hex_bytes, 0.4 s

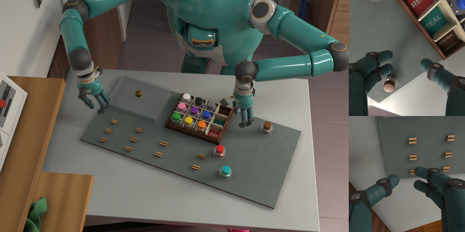R -320 1433 1155, 8 100 -3, 91 -8 -40, 21, tips 0 -20 145, 12 19 146, -12 18 146. L 187 1479 1134, 0 100 0, -37 0 93, 42, tips 0 30 146, 12 -29 146, -12 -29 147. Base. Camera 1577, -2 79 61, 100 3 0

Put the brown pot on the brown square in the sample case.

800800800800800800D3980080080080080080080080080043667686C800800800AAD800800800800800800800800800800800800
